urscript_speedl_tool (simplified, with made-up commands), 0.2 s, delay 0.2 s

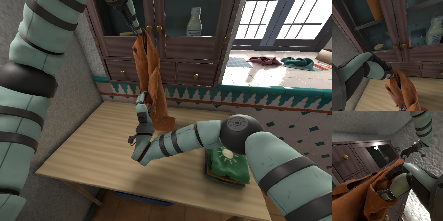R -82 282 406, 18 6 98, -22 -97 10, 43, tips 13 12 104, 18 67 105, 3 67 106. L -86 46 446, 40 88 27, 43 9 -90, 0, tips 14 -35 105, 18 -45 106, 3 -38 105. Base. Head 10 33. Camera 1388, -1 64 77, 100 2 0

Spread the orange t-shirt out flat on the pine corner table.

right: speedl(in_tool([0.000, 0.001, 0.002, 0.00, 0.00, 0.00]), a=5)
right: rq_move(160)
right: set_thumb([0.000, 0.010, 0.000])
right: set_index([0.000, -0.006, 0.000])
right: set_middle([0.000, -0.017, 0.000])
left: speedl(in_tool([0.000, 0.000, 0.000, 0.00, 0.00, 0.00]), a=5)
left: rq_move(255)
left: set_thumb([0.000, 0.000, 0.000])
left: set_index([0.000, 0.000, 0.000])
left: set_middle([0.000, 0.000, 0.000])
set_base([0.000, 0.000, 0.00])
set_head([0.00, 0.00])
